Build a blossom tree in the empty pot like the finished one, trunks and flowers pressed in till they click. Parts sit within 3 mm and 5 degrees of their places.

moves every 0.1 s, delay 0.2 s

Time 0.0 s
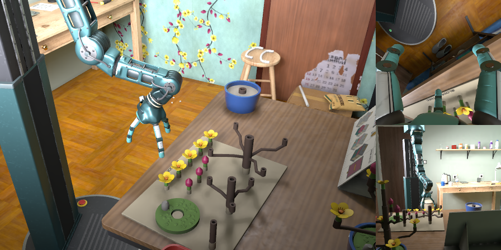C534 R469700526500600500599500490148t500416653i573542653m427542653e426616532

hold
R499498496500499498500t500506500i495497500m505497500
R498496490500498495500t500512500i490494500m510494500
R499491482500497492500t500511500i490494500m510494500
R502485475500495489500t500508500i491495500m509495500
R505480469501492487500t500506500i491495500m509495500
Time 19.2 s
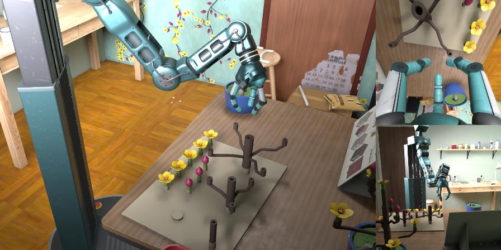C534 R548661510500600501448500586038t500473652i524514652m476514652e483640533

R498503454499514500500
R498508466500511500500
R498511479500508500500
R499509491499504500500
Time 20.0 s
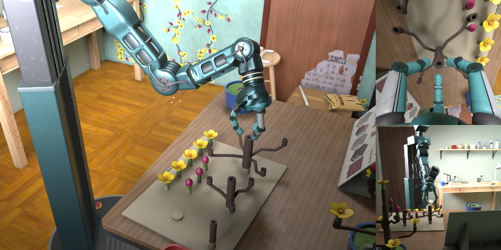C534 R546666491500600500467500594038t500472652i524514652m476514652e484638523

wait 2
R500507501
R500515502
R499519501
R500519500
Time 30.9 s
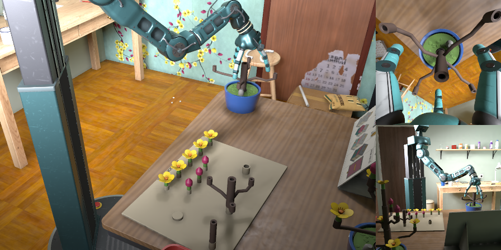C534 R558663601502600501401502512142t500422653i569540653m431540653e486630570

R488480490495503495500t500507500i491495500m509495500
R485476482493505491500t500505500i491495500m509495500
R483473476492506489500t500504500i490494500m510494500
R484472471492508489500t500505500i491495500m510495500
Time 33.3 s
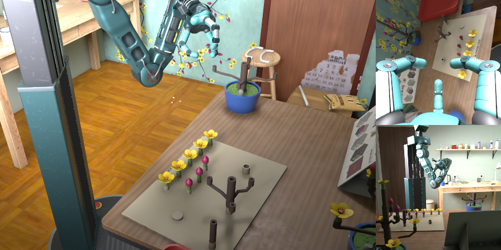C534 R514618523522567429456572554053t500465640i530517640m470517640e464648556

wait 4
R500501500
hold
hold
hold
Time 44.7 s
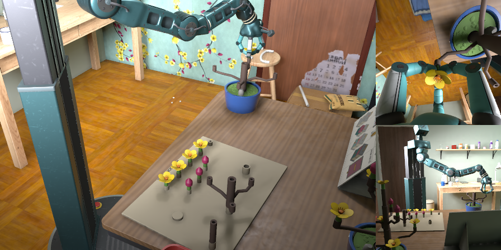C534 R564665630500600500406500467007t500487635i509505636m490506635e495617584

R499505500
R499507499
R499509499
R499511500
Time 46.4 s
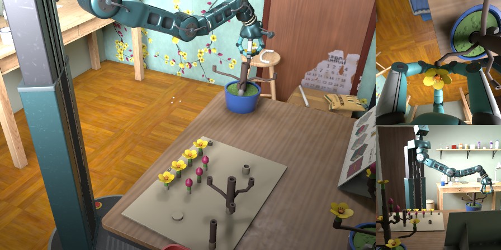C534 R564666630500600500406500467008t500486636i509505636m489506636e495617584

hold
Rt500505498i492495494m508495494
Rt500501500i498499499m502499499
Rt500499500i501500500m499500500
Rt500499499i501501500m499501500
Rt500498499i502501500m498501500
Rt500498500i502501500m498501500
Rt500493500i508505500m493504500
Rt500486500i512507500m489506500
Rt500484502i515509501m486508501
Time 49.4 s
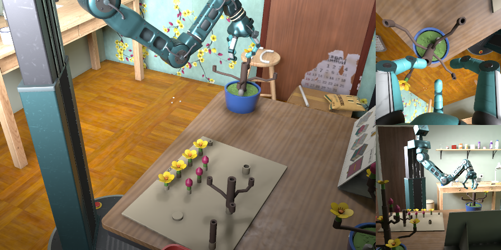C534 R547654592501600500401501511052t500465640i530517640m470517640e486640569

R478516452499516501500
R478517453499515501500
R478518453500515501500
R478518453500515500500
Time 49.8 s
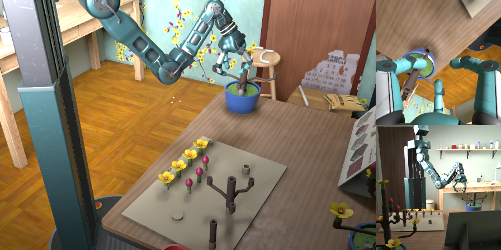C534 R537660572500600500406500533052t500465640i530517640m470517640e478650558

R479518453499515500500
R479518454499515501500
R479518455499515501500
R479519455499515500500
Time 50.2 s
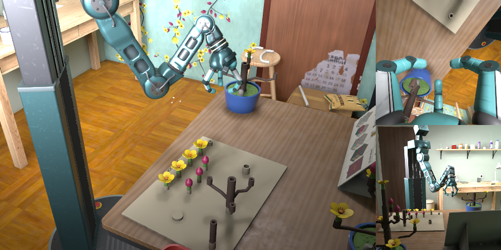C534 R527668551500600500416500554052t500465640i530517640m470517640e468658548

R479520454499515500500
R479520455500515500500
R479521457500515500500
R481522460499514500500
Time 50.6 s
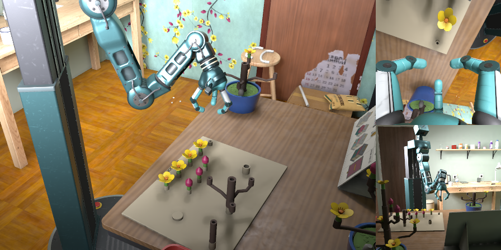C534 R518677532500600501430500572052t500465640i530517640m470517640e456662539

R484522465499512500500
R489521475499509501500
R493517485499507501500
R497511494
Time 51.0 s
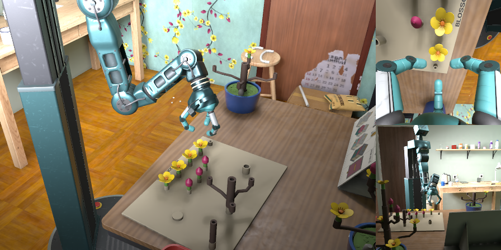C534 R511686517500600500445500583052t500465640i530517640m470517640e446664536

R499506499
hold
hold
R500500500
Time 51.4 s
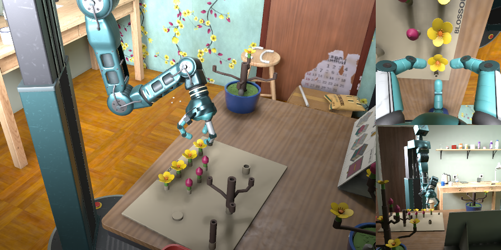C534 R510690515500600500447500585052t500465640i530517640m470517640e444665536

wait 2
R501508500
R501516501
R500521501
R500522500t500502497i498499496m502499496
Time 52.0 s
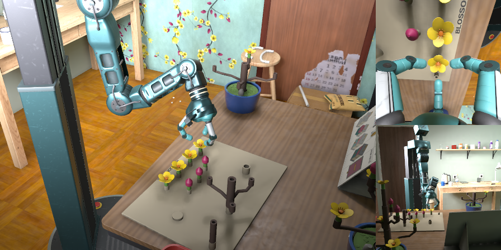C534 R510693515499600500447500585052t500465640i530517640m470517640e442665537

R500519500t500506497i496498497m504498497
R500515500i496498497
R500510500t500503499i496498499m503498499
R500505500i495497499m505497499
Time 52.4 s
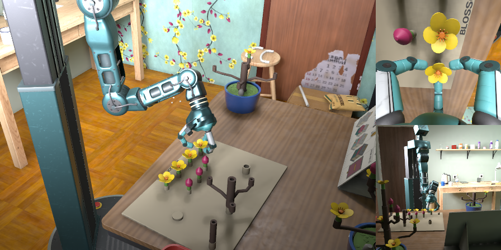C534 R510701515499600500447500585044t500470637i527515637m473515637e439665537

hold
Rt500502500i496498500m504497500
Rt500506500i496498500m504498500
Rt500505500i496498500m504498500
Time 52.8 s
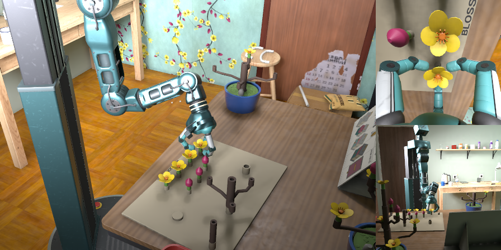C534 R510703515500600500447500585035t500472637i521512636m479512636e439665537

Rt500504500i496498500m504498500
Rt500504500i496498500m504498500
Rt500504500i496498500m504498500
Rt500504500i496498500m504498500
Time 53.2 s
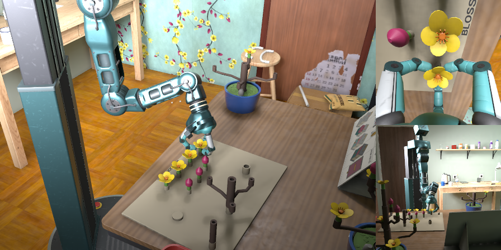C534 R510703515500600500447500585025t500477637i517510636m483510636e439665537

Rt500504500i496498500m504498500
Rt500504500i496498500m504498500
Rt500504500i496498500m504498500
Rt500505500i496498500m504498500
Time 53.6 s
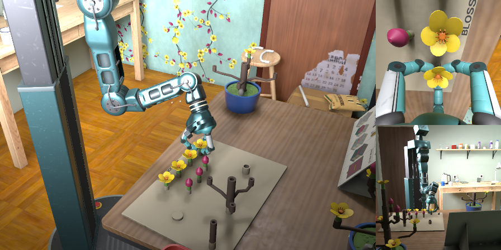C534 R510703515500600500447500585013t500483637i512507636m488507636e439665537

Rt500505500i496498500m504497500
Rt500501498i498499498m502499498
Rt500504496i493496494m507496494
Rt500508493i488493490m512493490
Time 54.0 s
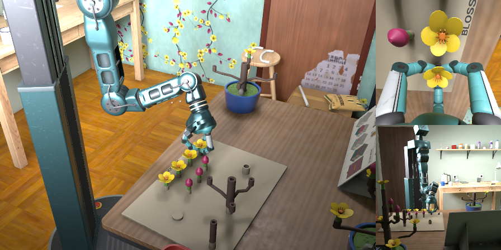C534 R510702515500600500447500585009t500486637i511506637m489506637e439665537

R500499500t500509493i487493489m513493489
R500494500t500509494i488493490
R500488500m512493490
R500481500t500508495
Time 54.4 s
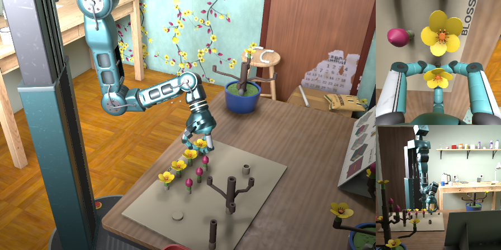C534 R510701515500600500447500585007t500487635i510506635m490506636e439665537

R501475501
R506471507500496500500
R513469514500491500500
R522470523500488500500
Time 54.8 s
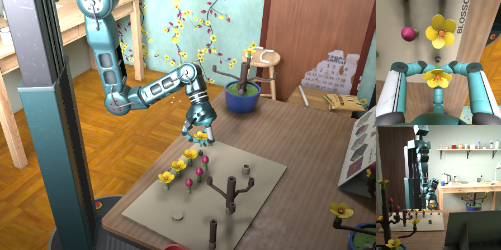C534 R512690517500600499444501583007t500487635i510506635m491505635e443665537

R529472530501486500500
R533475534501485500500
R534478535500486500500
R534480536500486500500
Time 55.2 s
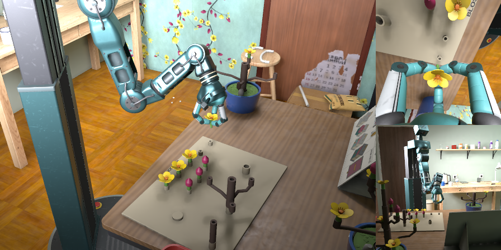C534 R523679528500600500430500571007t500487635i510505635m491505635e458662539

R535481536501486500500
R535482536501485500500
R535483536500485500500
R536484537500486499500
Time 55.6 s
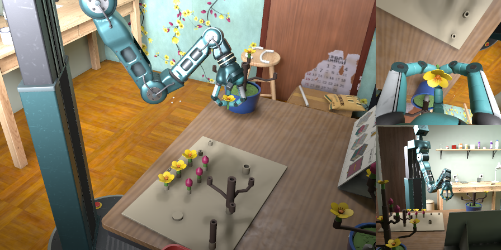C534 R538671544500600500416500554007t500487635i509505635m491505635e474655545

R536485537501486499500
R535485537501486499500
R535485537500486500500
R536486537500486500500
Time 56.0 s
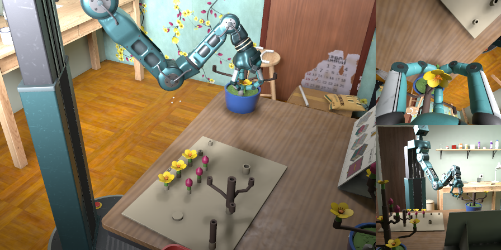C534 R556663562500600500405500532007t500487635i509505635m491505635e486646552

R536487538501485499500
R536488538501485499500
R536489537501486499500
R534493534501487499500
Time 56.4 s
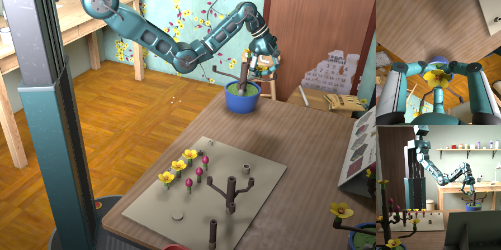C534 R570658577499600500401499513007t500487635i509505635m491505635e498632560

R531497531501488499500
R523503523501491499500
R514507514500494499500
R507508506500497499500
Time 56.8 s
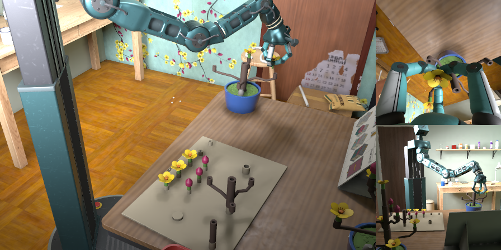C534 R583657590499600500400499495007t500487635i509505635m491505635e506616566

R503505501
hold
R500501499
hold
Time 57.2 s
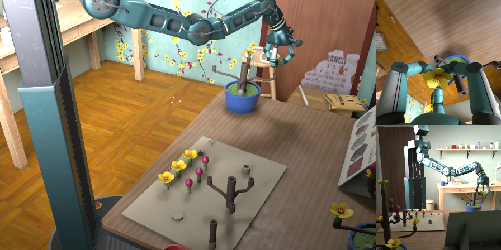C534 R584659592500600500400500493007t500487635i510506635m490506635e507614567

hold
hold
R500501500
R501503501
R501505501
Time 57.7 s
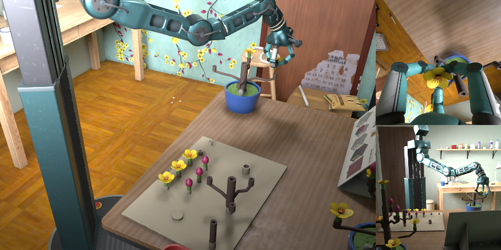C534 R584659592500600500400500493007t500487635i510506635m490506636e507614567

R501505500
R500505500
R500505500
R500505500
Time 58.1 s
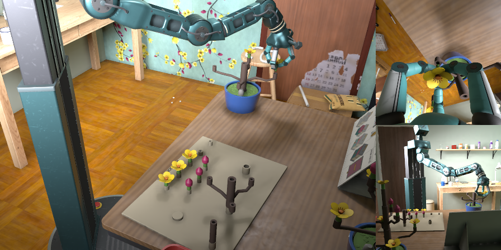C534 R585661592500600500400500493007t500487635i510506635m490506636e507614567

R500505500
R500505500
R500505500
R500505500
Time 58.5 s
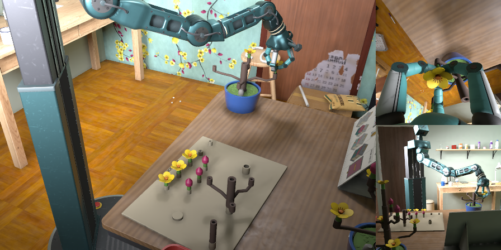C534 R585664592500600500400500493007t500487635i510506635m490506636e507615567

R500505500
R500505500
R499506500
R499506500
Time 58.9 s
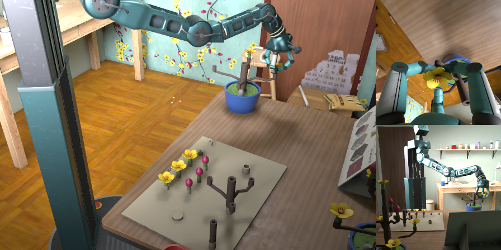C534 R585666592500600500400500493007t500487635i510506635m490506636e506615566

R499506500
R500508500500500500500
R500510500
R500500500
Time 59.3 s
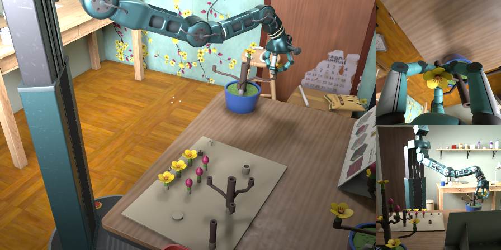C534 R585667592501600500400501493008t500487635i510506635m490506635e506615566

hold
hold
hold
hold
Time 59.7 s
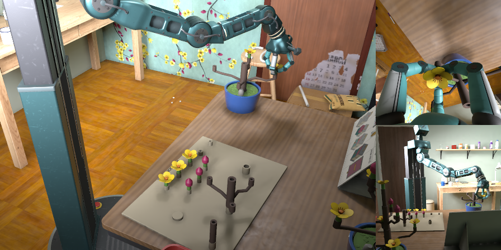C534 R585666592500600500400500493008t500487636i510506635m490506635e506616566

hold
R500499500
R499498500
hold
hold
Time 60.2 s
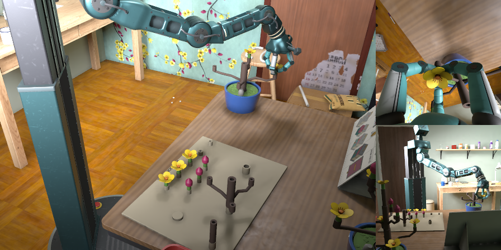C534 R585666592500600500400500493008t500487636i510506635m490506635e506616566

Rt500506497i490495493m510495493
Rt500502499i496498498m504498498
R500498500t500499500i501500500m499500500
Rm499501500
Rt500498499i502501499m498501499
Rt500498499i502501499m498501499
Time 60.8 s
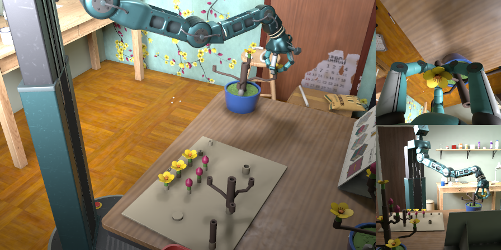C534 R585666592500600500400500493011t500485636i511506636m489506636e506616566

Rt500494500i506503500m495503500
Rt500489501i510506501m490506501
Rt500485502i514508501m486508501
Rt500487504i513508504m486508504
hold
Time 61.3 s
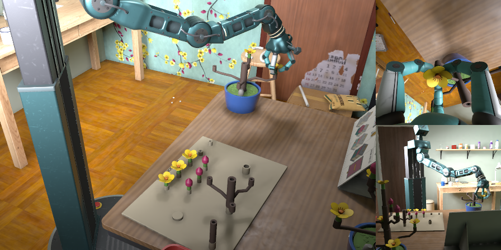C534 R585666592500600500400500493028t500476637i519511636m481511636e506616566

hold
hold
hold
R499493500
